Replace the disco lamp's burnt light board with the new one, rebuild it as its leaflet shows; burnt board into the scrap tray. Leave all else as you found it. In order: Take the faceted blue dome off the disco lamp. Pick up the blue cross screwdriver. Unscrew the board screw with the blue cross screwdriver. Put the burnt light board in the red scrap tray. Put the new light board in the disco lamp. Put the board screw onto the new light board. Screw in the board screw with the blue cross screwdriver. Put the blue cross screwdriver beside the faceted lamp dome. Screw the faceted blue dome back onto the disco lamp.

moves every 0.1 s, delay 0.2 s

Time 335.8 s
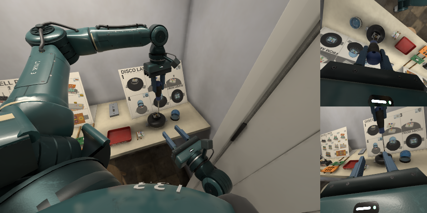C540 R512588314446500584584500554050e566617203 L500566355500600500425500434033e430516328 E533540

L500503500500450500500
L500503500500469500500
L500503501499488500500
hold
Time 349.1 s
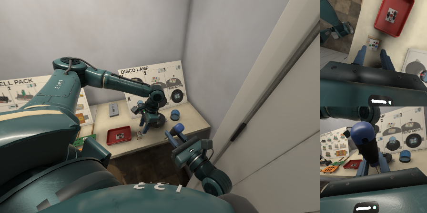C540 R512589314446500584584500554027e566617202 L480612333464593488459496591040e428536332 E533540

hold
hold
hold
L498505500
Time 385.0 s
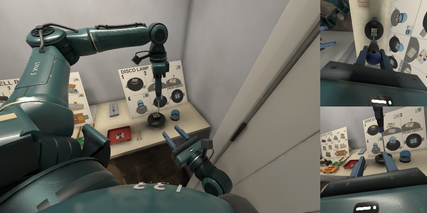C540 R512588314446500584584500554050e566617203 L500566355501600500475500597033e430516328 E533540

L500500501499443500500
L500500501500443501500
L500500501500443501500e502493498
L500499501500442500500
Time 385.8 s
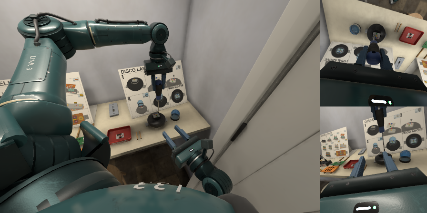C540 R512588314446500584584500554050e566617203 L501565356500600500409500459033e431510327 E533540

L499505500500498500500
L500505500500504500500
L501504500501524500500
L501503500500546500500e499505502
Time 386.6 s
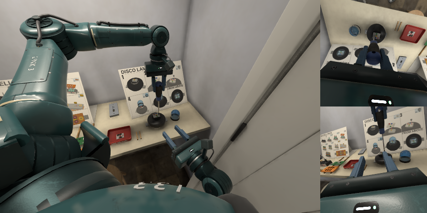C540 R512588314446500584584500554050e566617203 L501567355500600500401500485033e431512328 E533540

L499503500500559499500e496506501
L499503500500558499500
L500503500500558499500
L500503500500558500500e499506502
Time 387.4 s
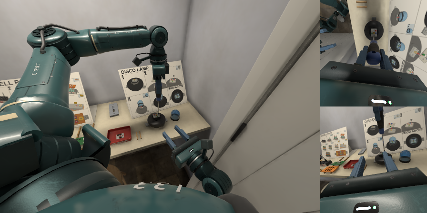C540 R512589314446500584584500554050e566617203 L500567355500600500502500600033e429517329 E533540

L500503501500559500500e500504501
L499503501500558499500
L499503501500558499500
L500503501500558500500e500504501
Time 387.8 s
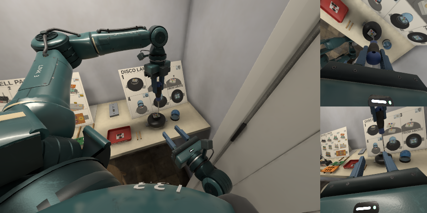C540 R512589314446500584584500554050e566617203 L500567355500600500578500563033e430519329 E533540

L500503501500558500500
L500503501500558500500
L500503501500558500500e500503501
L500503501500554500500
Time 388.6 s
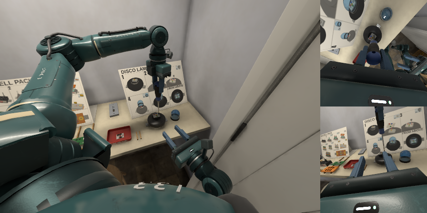C540 R512588314446500584584500554050e566617203 L500567356500600500562500422033e430522331 E533540

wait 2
L500499500
L500496500500496500500
L499495500500476500500e499494498
L499496500500455500500e499494498
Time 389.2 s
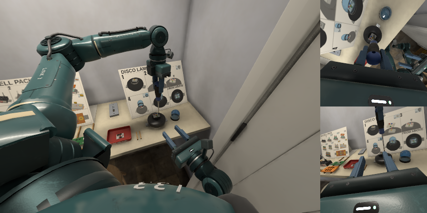C540 R512588314446500584584500554050e566617203 L500567356500600500560500420033e430522330 E533540

L500498499500445500500e500496499
L500500499500443501500
L500500499500443501500e500496499
L500500499500443500500
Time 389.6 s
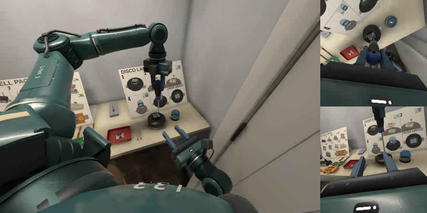C540 R512588314446500584584500554050e566617203 L500566356500600500594500466033e430520330 E533540

L500499499500443500500e499495498
L500500500500443500500
L501499500500442500500
L500500499499442501500e500494498
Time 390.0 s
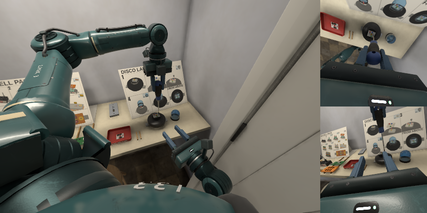C540 R512589314446500584584500554050e566617202 L500566355500600500587500549033e429519329 E533540

L500500499499443501500
L501499500500443500500
L501500500500443500500e500494498
L501500500500442500500
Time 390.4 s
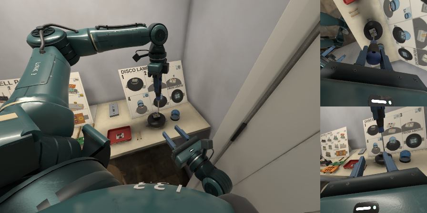C540 R512588314446500584584500554050e566617203 L500566355500600500518500598033e430517329 E533540

L501499500500442500500
L501500500500443501500e502494498
L500500501500443501500
L500499501500443500500e501493498
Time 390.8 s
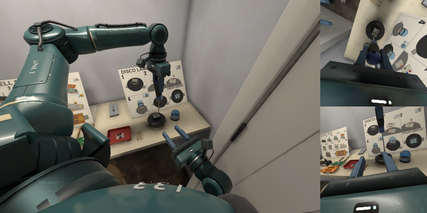C540 R512589314446500584584500554050e566617203 L501566355501600500437500577033e430515328 E533540

L500499501500443500500
L501500501500443500500e503493498
L500500501500442500500
L500499500500446500500e501493497
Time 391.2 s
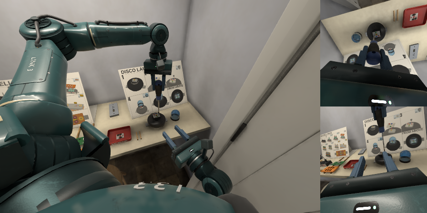C540 R512589314446500584584500554050e566617202 L501566355500600501400500502033e431512327 E533540

L500502500500467500500
L500504500500489500500
L500506500500498500500
L500505500500504500500
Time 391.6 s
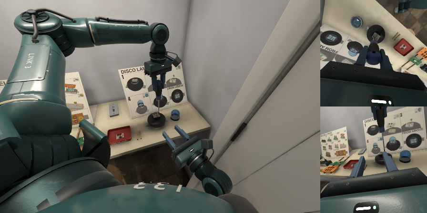C540 R512588314446500584584500554050e566617203 L501566356500600501424500436033e431509326 E533540

L500504500500524500500
L500503500500546499500e497507502
L500503500500556499500
L500503500500557499500e498507502
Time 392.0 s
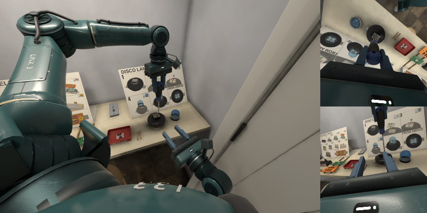C540 R512588314446500584584500554050e566617203 L501567356499600500416500446033e431510327 E533540

L500503500500558499500
L500503499500558499500e498507502
L500503499500558499500
L499503500500559499500e497506501
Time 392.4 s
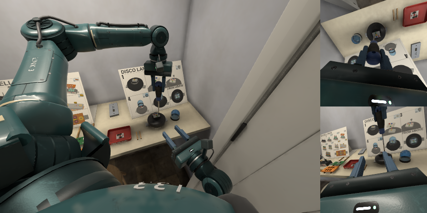C540 R512588314446500584584500554050e566617203 L501567355500600500404500528033e431513328 E533540

L499503500500559499500
L499503500500558499500
L500503500500558500500e498505501
L500503500500559500500
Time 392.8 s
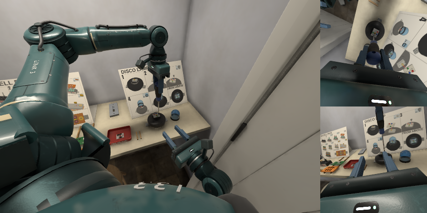C540 R512588314446500584584500554050e566617203 L500567355500600500459500591033e430515328 E533540

L499503501500558499500
L499503501499558499500e498505501
L499503501500558499500
L500503500500558500500
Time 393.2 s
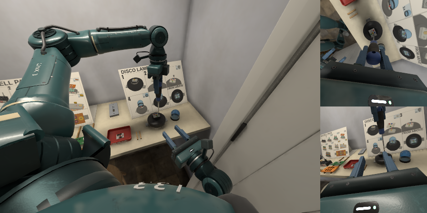C540 R512588314446500584584500554050e566617203 L500567355500600500544500590033e429518329 E533540

L500503501500558500500e500504501
L500503501500558500500
L500503501500558500500
L500503501500558499500e500504501
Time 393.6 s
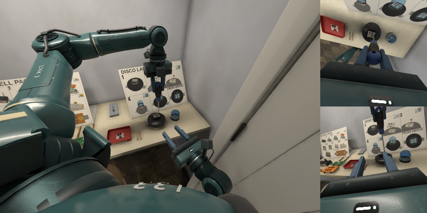C540 R512589314446500584584500554050e566617203 L500567355500600500597500525033e430519330 E533540

L500503501500558499500
L500503501500554500500
L500499501500534500500
L500496501500509500500
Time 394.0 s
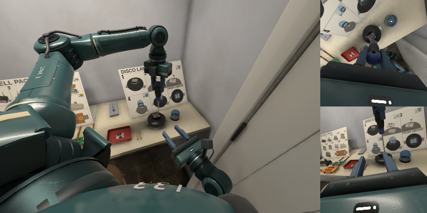C540 R512588314446500584584500554050e566617203 L500567356500600500581500442033e430521330 E533540

L499495500500481500500e501494499
L500496499500459500500e500492498
L500498499500449500500e499494498
L499500499500448501500
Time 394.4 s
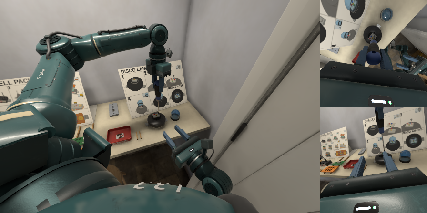C540 R512588314446500584584500554050e566617203 L500566356500600500571500430033e430521330 E533540

L500500499500447501500
L500500499500447500500e498496498
L500499499500448500500
L500499500500448500500
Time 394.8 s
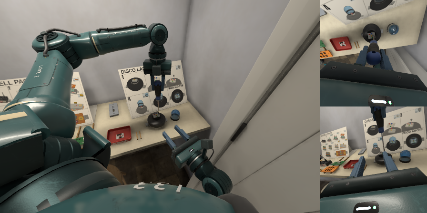C540 R512588314446500584584500554050e566617203 L500566355500600500600500501033e430519330 E533540

L500500500500447501500e499495498
L500500500500446501500
L501499499500447500500
L501500499500447500500e500495498
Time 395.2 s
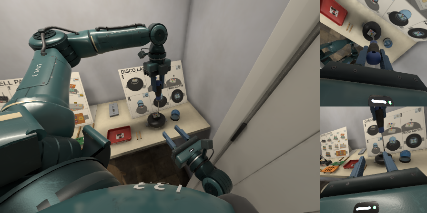C540 R512588314446500584584500554050e566617202 L500566355500600500569500572033e429518329 E533540

L501500500499447500500
L501499500500448500500
L501500500500448500500e500494498
L500500500500451500500
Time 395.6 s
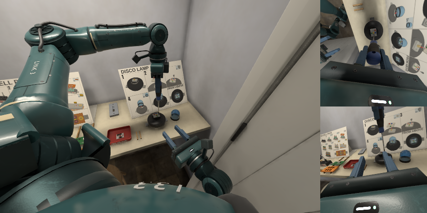C540 R512588314446500584584500554050e566617203 L500565355500600500496500600033e430515328 E533540

L500501500500469500500
L500504500
L500506500
L500506500
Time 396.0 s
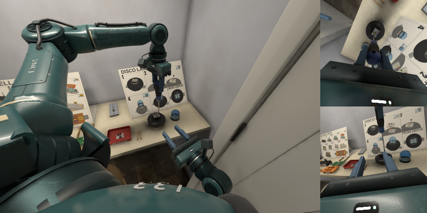C540 R512588314446500584584500554050e566617203 L501566355501600501435500576033e430514328 E533540

L501504500500500500500
hold
hold
hold
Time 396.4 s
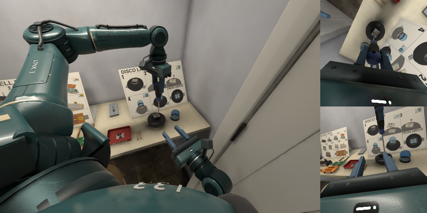C540 R512588314446500584584500554050e566617203 L501567355500600501434500575033e430515328 E533540

L500504500500514499500
L499504500500528499500
L499504501499533500500e499502500
L500504501499533500500e499501500
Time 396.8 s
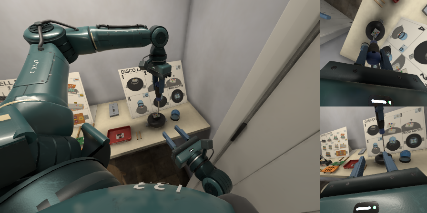C540 R512588314446500584584500554050e566617203 L501567355500600501440500580033e430515328 E533540

L500504500500533500500e499503501
L499504500500533500500e498505501
L499504500500534499500e498505501
L499504501500534499500e499504501
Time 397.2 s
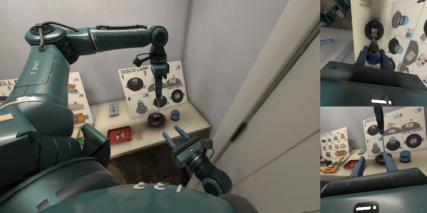C540 R512588314446500584584500554050e566617203 L500567355500600500485500599033e430516328 E533540

L499504501500533500500
L500504501500532500500
L500504500500525500500
L500500500500496500500
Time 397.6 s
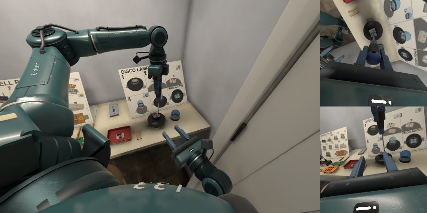C540 R512588314446500584584500554050e566617203 L500567355500600500533500594033e429517329 E533540

hold
hold
hold
hold
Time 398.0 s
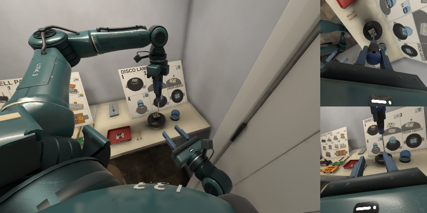C540 R512588314446500584584500554050e566617202 L500567355500600500540500591033e430518329 E533540

L499502501500506500500
L499504501500513500500
L499505501500520500500
L499505501500523500500e500500500
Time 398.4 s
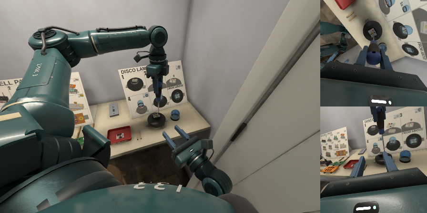C540 R512588314446500584584500554050e566617203 L500567355501600500546500589033e429518329 E533540

L499505501500516500500
L500505500500507501500
hold
hold
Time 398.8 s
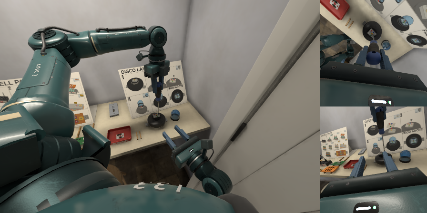C540 R512588314446500584584500554050e566617203 L500567355501600500566500575033e429518329 E533540

L499495500
L500486498500502501500
L503482486504504503500
L507479470508507507500
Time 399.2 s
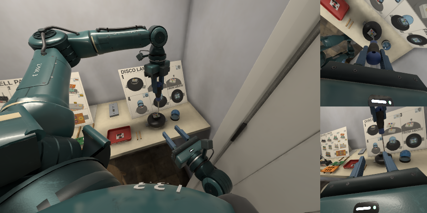C540 R512589314446501584584500554050e566616202 L500567355500600499566500575033e429518328 E533540

L511480455509509510500
L513500452511509511500e521481500
L513507452512510510500e527479499
L513505451511510510500e535478499
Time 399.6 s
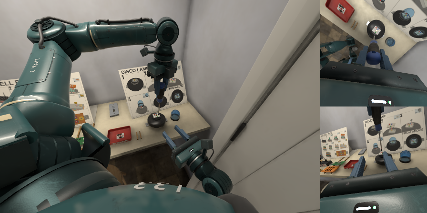C540 R512588314446500584584500554050e566617203 L503562342490599512574499568033e433513329 E533540

L514508452510508509500e542480498
L515514456508507508500
L515522463505505505500
L514527470503502502500
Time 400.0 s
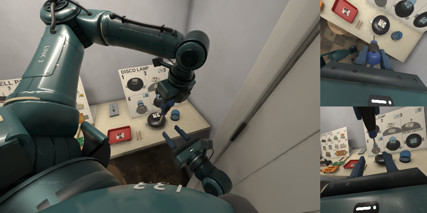C540 R512588314446500584584500554050e566616203 L509565321479593531582499557033e448504328 E533540

L511525479
L509519486
L507514490
L505510493
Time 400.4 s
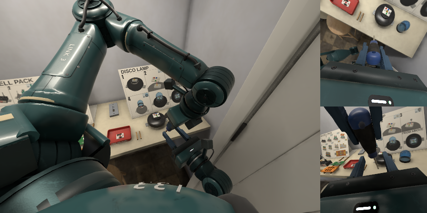C540 R512588314446500584584500554050e566617203 L515576309477590536584500554033e466503328 E533540

L502505496
hold
hold
hold
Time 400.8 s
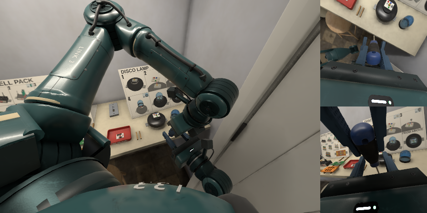C540 R512588314446500584584500554050e566617203 L516579306477591535584500554033e471505328 E533540

R500500500500500500460
R500500500500500500460
R500500500500500500460
R500500500500500500464
hold
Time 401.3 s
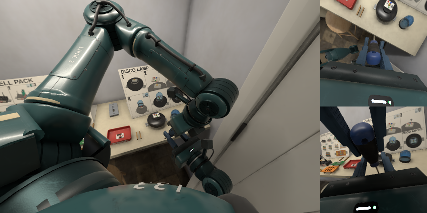C540 R512588314446500584584500554036e566617203 L516579306477591535584500554033e471505328 E533540

hold
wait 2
L500500500500500500520
hold
L500499500
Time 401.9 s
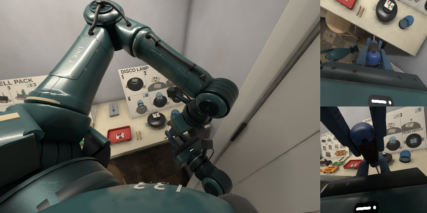C540 R512588314446500584584500554027e566617203 L516579306477591535584500554033e471505328 E533540

hold
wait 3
L500501500
L501502500496500498500
L501502499488500492500e473508508
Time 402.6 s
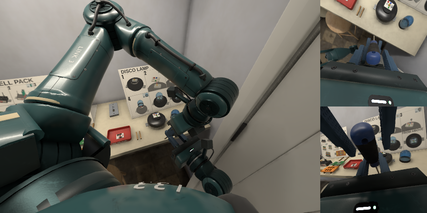C540 R512588314446500584584500554027e566617203 L516579306477591535584500554053e471504328 E533540

L501503497477500485500
L502504495468500480500
L503503495463500477500
L503500495462500475500e432544499
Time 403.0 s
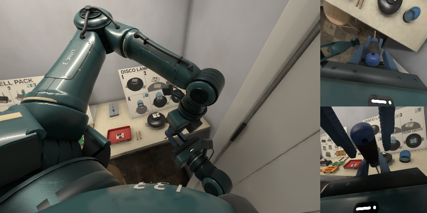C540 R512588314446500584584500554027e566617203 L517580306488598518584500554053e459509331 E533540

L503498495462500475500
L503497496462500475500
L502496498466499477500
L501495499471499480500
